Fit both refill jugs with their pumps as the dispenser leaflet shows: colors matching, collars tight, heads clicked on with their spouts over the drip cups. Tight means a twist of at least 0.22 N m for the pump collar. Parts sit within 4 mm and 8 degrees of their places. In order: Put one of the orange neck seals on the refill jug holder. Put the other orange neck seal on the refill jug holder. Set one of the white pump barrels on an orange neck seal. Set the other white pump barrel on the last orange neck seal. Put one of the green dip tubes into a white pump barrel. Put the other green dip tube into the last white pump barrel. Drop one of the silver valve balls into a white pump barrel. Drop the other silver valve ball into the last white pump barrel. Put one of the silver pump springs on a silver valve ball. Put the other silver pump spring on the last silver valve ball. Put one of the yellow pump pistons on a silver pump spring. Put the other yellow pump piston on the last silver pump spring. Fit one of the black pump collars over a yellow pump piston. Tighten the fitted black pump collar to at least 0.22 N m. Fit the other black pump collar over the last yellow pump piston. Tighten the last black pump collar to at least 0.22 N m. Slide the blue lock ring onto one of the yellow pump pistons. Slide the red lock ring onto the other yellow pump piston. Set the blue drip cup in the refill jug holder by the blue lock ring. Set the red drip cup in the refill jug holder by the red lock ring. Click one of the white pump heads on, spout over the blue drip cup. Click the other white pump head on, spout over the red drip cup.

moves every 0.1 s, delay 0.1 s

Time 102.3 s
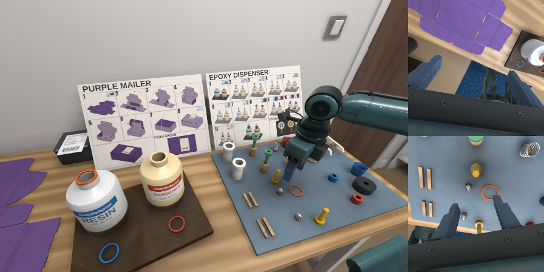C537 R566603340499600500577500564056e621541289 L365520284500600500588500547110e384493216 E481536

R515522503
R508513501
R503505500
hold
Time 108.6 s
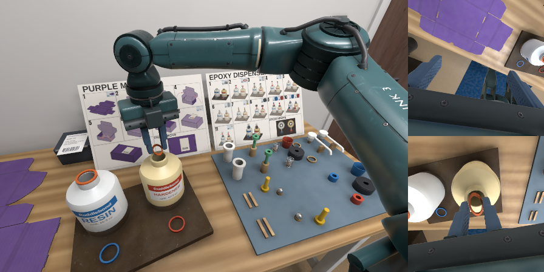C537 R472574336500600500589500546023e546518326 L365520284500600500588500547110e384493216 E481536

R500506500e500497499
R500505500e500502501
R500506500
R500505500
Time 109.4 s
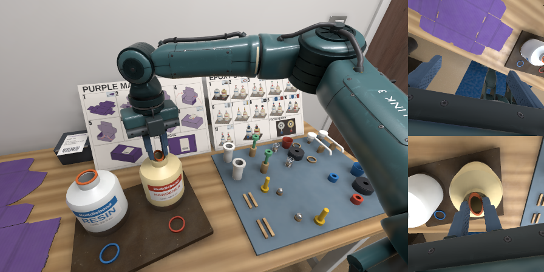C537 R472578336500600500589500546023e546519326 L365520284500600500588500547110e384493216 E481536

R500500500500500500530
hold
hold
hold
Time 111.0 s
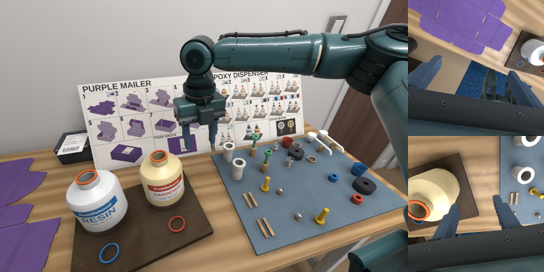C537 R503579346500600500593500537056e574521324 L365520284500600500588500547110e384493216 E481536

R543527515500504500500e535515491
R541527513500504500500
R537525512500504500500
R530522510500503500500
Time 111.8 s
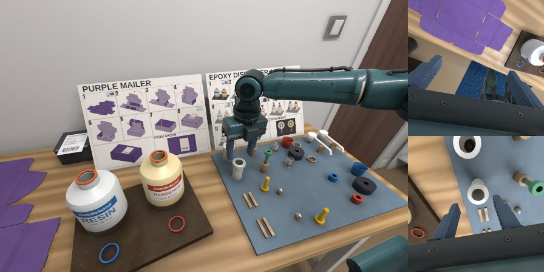C537 R527596354500600500595500530056e592530318 L365520284500600500588500547110e384493216 E481536

hold
R501508501501500499500
R501517503
R501519502
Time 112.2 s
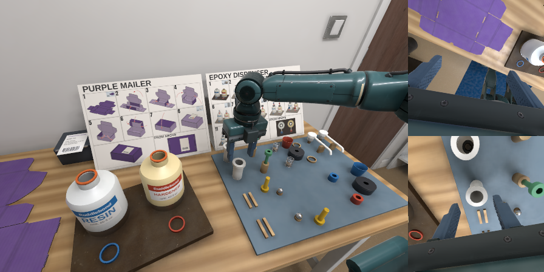C537 R528599354501600501595499530056e592532318 L365520284500600500588500547110e384493217 E481536

R500515501
R500509500
R500504500
hold
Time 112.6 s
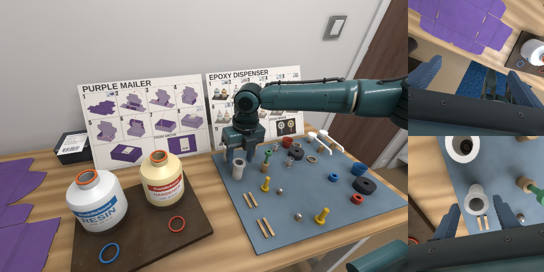C537 R528604355501600501595499530056e592533319 L365520284500600500588500547110e384493216 E481536

R500501500
R500500500500500500480
R500500500
hold
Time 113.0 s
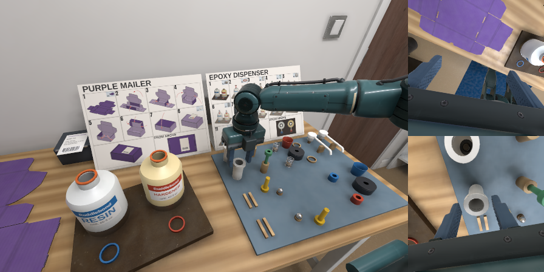C537 R528604355501600501595499530043e592534319 L365520284500600500588500547110e384493216 E481536

hold
hold
hold
R500487500500500500493e500492499
R499473500e500487498
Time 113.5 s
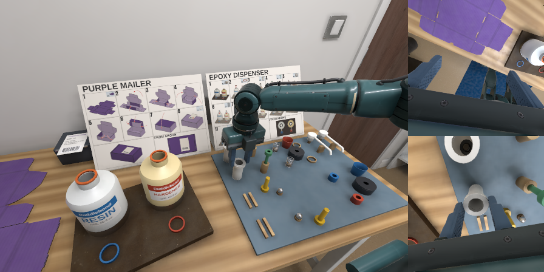C537 R528602355501600501595499530041e592532318 L365520284500600500588500547110e384493216 E481536

R492463497500499500500e497484499
R484460493500498500504
R475460490500497500500
R469462487499496500500
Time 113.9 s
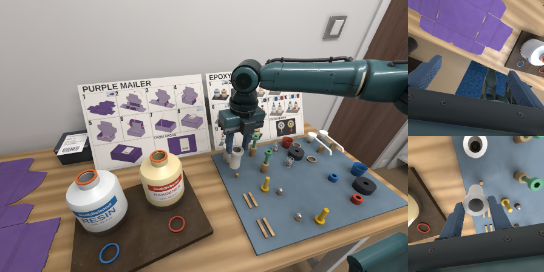C537 R523587353500600501595499532041e590527318 L365520284500600500588500547110e384493216 E481536

R465463486499496500500
R464464486500497500500e472479506
R463466486500497500500e469479505
R462468485500496500500e468481504
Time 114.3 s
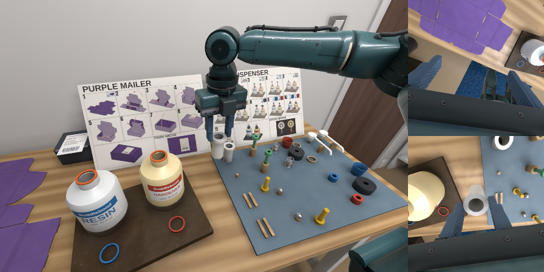C537 R506570346500600501593499537041e576517322 L365520284500600500588500547110e384493216 E481536

R460471484500496500500e465483503
R458474483500497501500e463484502
R456479482499497501500e460485500
R454483482500496500500
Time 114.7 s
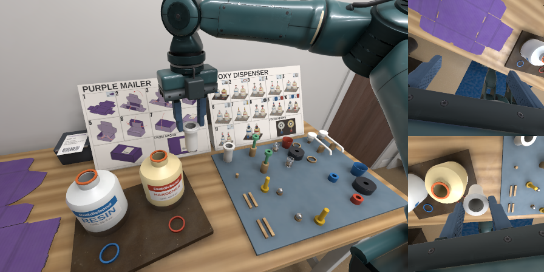C537 R490559340500600501591500542041e565512323 L365520284500600500588500547110e384493216 E481536

R453489482500496500500
R452494481500496501500
R452498481500497501500
R451499481500497500500e453498490
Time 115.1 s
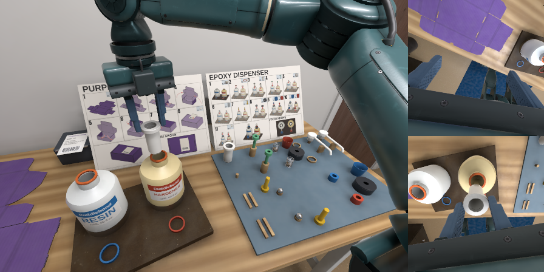C537 R469555332500600500588500547041e545508321 L365520284500600500588500547110e384493216 E481536

R451501481500496500500e452500487
R452502482500496501500e454503485
R456505483e458505484
R461506485500499501500e462506483
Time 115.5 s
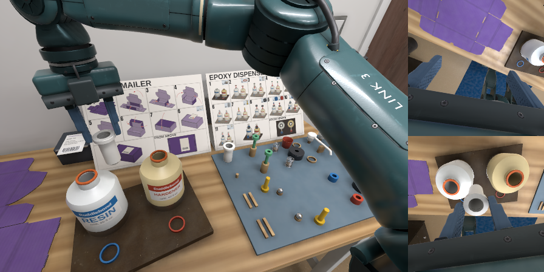C537 R448555323500600500586500551041e524508316 L365520284500600500588500547110e384493216 E481536

R469508488
R478509492
R489506496
R497501499
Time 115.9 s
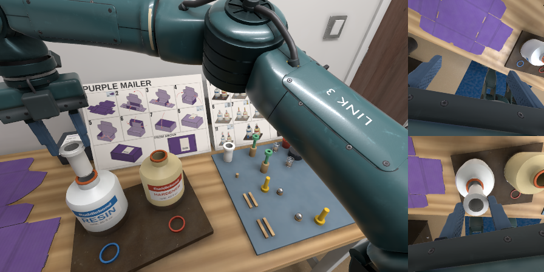C537 R436559319500600500586500552041e510512309 L365520284500600500588500547110e384493216 E481536

hold
hold
R500501500
R500502501
R500504502
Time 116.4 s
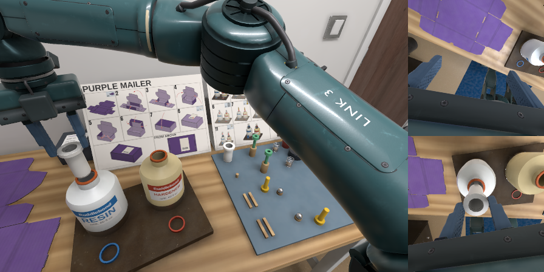C537 R436558319500600500586501552041e510512309 L365520284500600500588500547110e384493216 E481536

R500505502
R500506501
R500505500
R500504500
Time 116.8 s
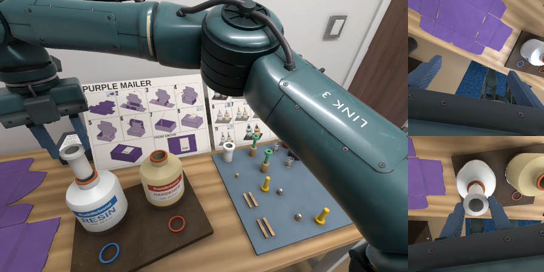C537 R436561319500600500586500552041e510513310 L365520284500600500588500547110e384493216 E481536

R500503500
R500503500
R500503500
R500503500
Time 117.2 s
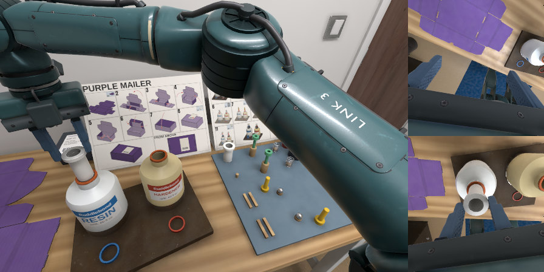C537 R435562319500600500586500552041e510513310 L365520284500600500588500547110e384493216 E481536

R500503500
R500503500
R500503500
R500504500
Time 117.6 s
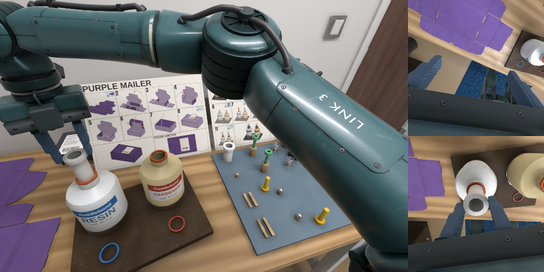C537 R435564319500600500586500552041e510514311 L365520284500600500588500547110e384493216 E481536

hold
hold
hold
R500508500
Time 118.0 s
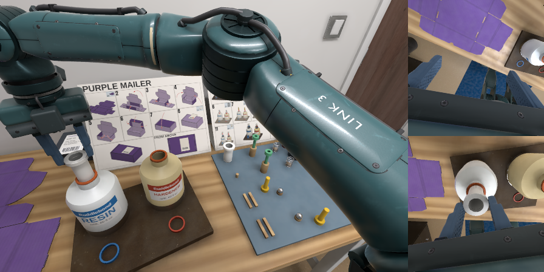C537 R435565319500600500586500552041e510514311 L365520284500600500588500547110e384493216 E481536

R501517499
R501522499
R501521500e502506504
R500518500
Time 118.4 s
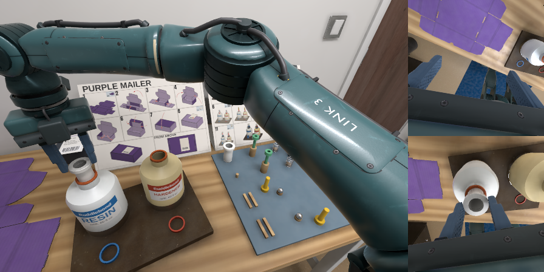C537 R436571319500600500586500552041e511517313 L365520284500600500588500547110e384493216 E481536

R500513500
R500507500
R500502500
hold
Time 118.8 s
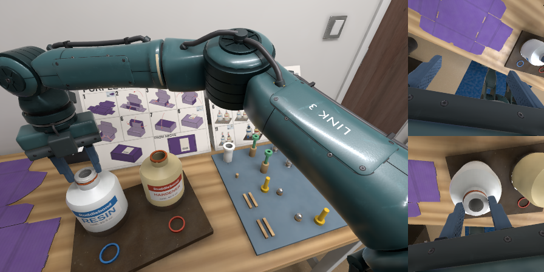C537 R436577319500600500586500552041e511519314 L365520284500600500588500547110e384493216 E481536

hold
R500500500500500500511
hold
hold
hold
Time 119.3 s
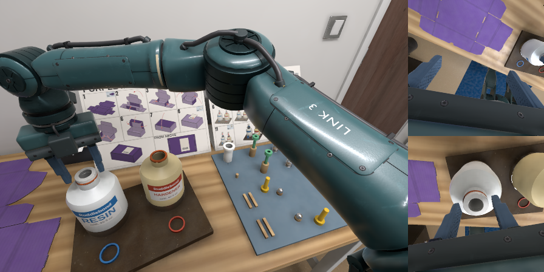C537 R436577319500600500586500552052e511519314 L365520284500600500588500547110e384493216 E481536

R502494501
R505482503
R514479509500501500500
R528486518500502500500
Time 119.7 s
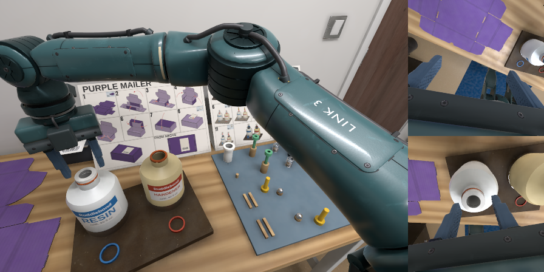C537 R439571321500600500586500551052e514517315 L365520284500600500588500547110e384493217 E481536

R539495525500503500500e537491516
R543498528500504500500
R544499528500504500503
R544501529500503499500
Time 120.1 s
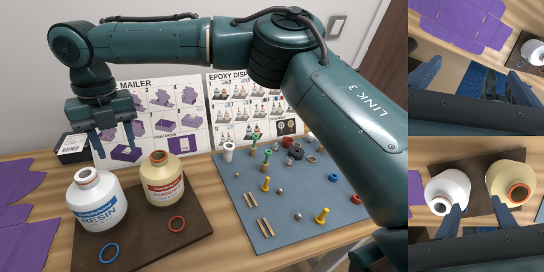C537 R454569331499600500588501547052e526514320 L365520284500600500588500547110e384493216 E481536

R544504529500503499500
R543505528500504500500e538501507
R543506528500504500500e537500504
R543508528500503499500
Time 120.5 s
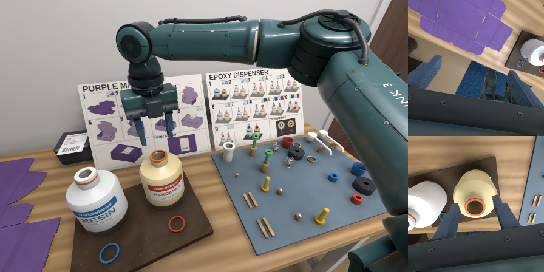C537 R476571345499600500591501542055e548515325 L365520284500600500588500547110e384493216 E481536

R543512528500503499500
R542516528500504500500
R541518527500504500500
R540521526500504499500e527510499
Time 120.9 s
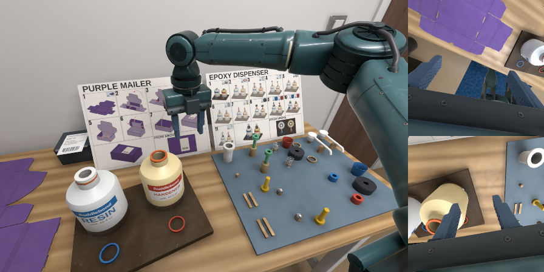C537 R494578357500600500593500537055e563520326 L365520284500600500588500547110e384493216 E481536

R539523526500504499500e524510498
R538524525500504500500e523513498
R536524524501503500500e520513498
R533522522501502500500
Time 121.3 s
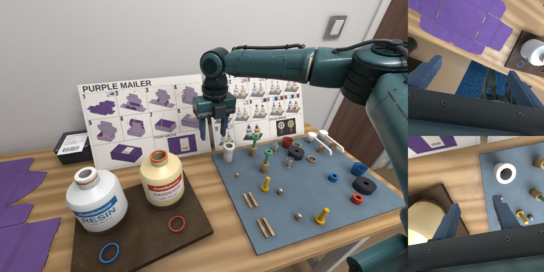C537 R509587366500600500595500532055e571524326 L365520284500600500588500547110e384493216 E481536

R528520518
R521515515
R514510509
R506504504
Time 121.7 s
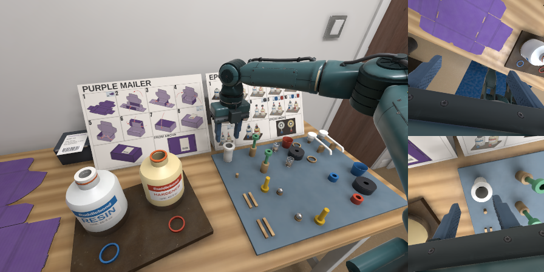C537 R520595374500600500595500531055e576529325 L365520284500600500588500547110e384493216 E481536

hold
hold
hold
R501509501500501500500
R503518503
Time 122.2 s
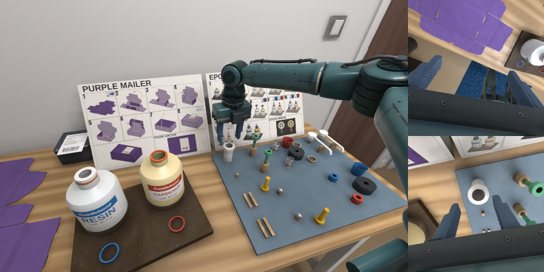C537 R521596374500600501595500531055e577530325 L365520284500600500588500547110e384493216 E481536

R503519503500501500500
R501515501
R500510500
R500505500
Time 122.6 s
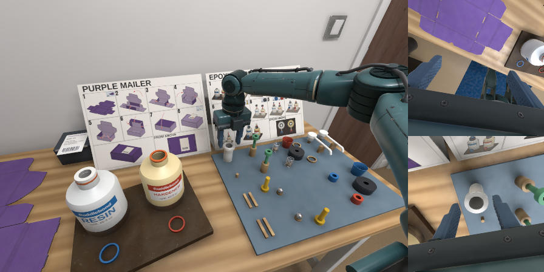C537 R522603375500600501595500530055e577534326 L365520284500600500588500547110e384493216 E481536

R500502500
hold
R500500500500500500481
hold
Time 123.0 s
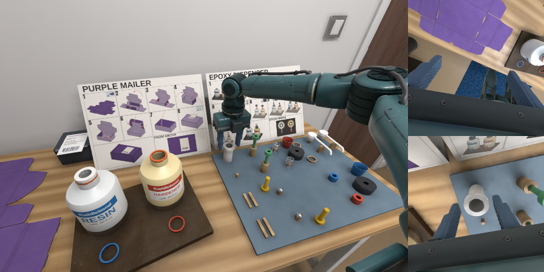C537 R522604375500600501595500530055e577534326 L365520284500600500588500547110e384493216 E481536

R500500500
hold
hold
hold
R500500500500500500492
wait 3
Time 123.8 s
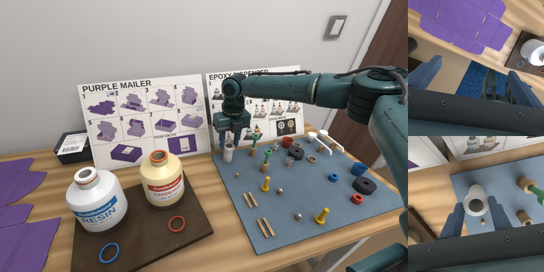C537 R522604375500600501595500530041e577534326 L365520284500600500588500547110e384493216 E481536

hold
R500487500e500491499
R499474499e500484498
R494464494500499500500
R487461489500498500500
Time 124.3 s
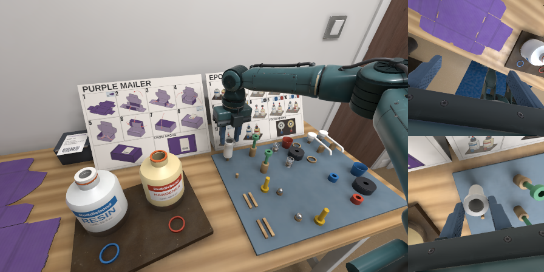C537 R521595374500600501595500530041e577529325 L365520284500600500588500547110e384493216 E481536

R479461483500497500500
R473464478500497499500
R470466476499497499500
R469467476499497500500e484481499
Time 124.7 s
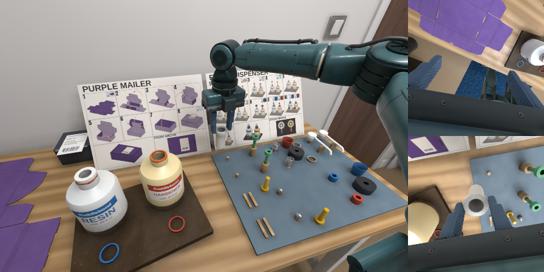C537 R512580367501600501594499534041e574524324 L365520284500600500588500547110e384493216 E481536

R469468475500496500500
R468469474500496500500
R466471473499497500500
R466474473499497500500
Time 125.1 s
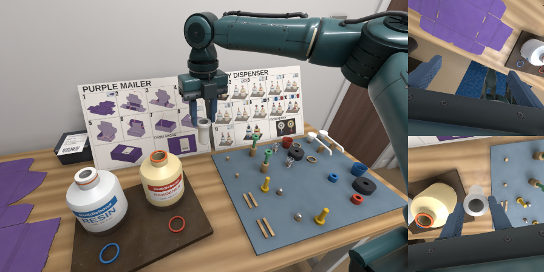C537 R496565354501600501592499539041e564514324 L365520284500600500588500547110e384493216 E481536

R464478472500496501500e474485497
R463482471500497501500e473486496
R465490472500497500500e472490496
R468497475e474494497
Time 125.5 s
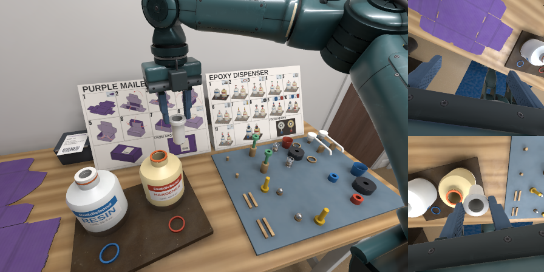C537 R482557344500600500590500543041e555510323 L365520284500600500588500547110e384493217 E481536

R474503480e480498498
R481505485e485500499
R491504492e493501500
Re498500500
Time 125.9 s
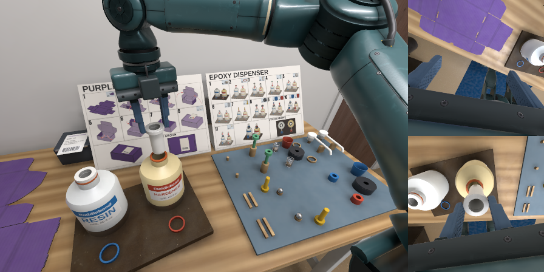C537 R472558335500600501590500544041e545508322 L365520284500600500588500547110e384493217 E481536

hold
R500500501
hold
R500503501499499500500
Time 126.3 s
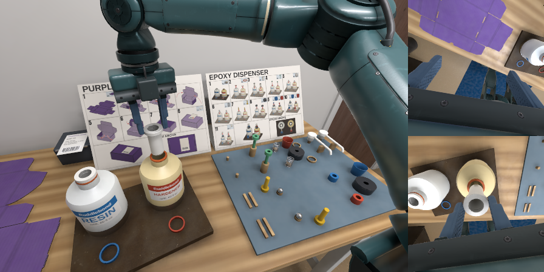C537 R472558335500600500590500544041e545508322 L365520284500600500588500547110e384493216 E481536

R500505502
R499505502
R499505501
R500505500
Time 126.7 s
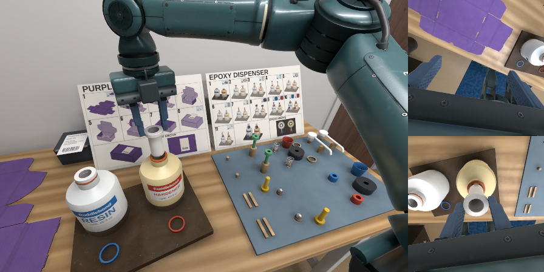C537 R472560336500600500589500545041e545509322 L365520284500600500588500547110e384493216 E481536

R501505500
R500505500
R500504500
R500503500
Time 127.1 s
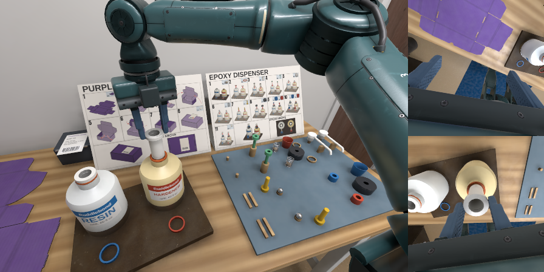C537 R472562336500600500589500545041e545510323 L365520284500600500588500547110e384493216 E481536

R500503500
R500503500
R500503500
R500503500
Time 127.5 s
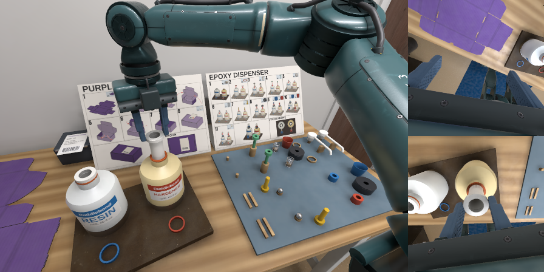C537 R472564336500600500589500545041e545511323 L365520284500600500588500547110e384493216 E481536

R500503500
R500502500
R500501500
hold
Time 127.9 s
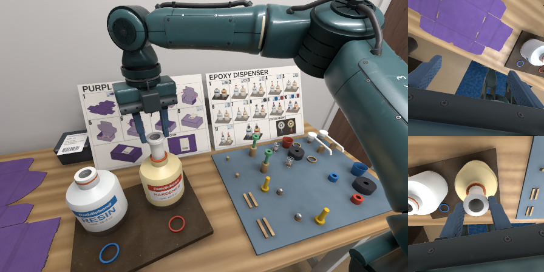C537 R472565336500600500589500545041e545511323 L365520284500600500588500547110e384493216 E481536

hold
R500508500
R500517500
R500522499
R500522499
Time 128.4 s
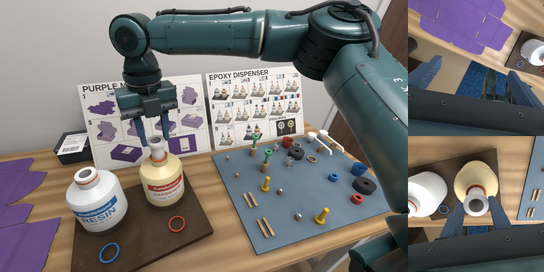C537 R472570336500600500589500545041e546514324 L365520284500600500588500547110e384493216 E481536

R500518500e501505502
R500513500e500502501
R500506500
hold
